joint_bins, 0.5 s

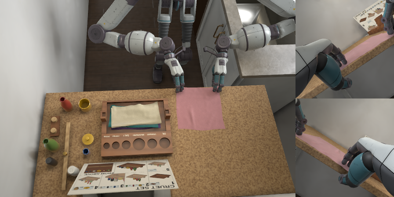R joints 52 47 -58 138 -22 -69 70, 606 -68 0, 60 11 -79, 78 13 61, 35, tips 21 32 153, 30 85 154, 5 88 156. L joints 97 62 -110 139 -25 -74 102, 601 152 -4, 62 -8 -78, -78 11 -62, 49, tips 22 -24 154, 30 -93 155, 5 -95 156. Torso joints 437. Base. Camera 1214 -303 1214, -40 4 -91, 3 100 3

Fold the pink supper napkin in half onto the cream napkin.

127 128 128 129 127 127 128 42 128 128 128 127 127 128 128 125 127 125 129 128 131 125 125 127 73 128 128 128 128 130 128 128 132 127 128 128 128 128
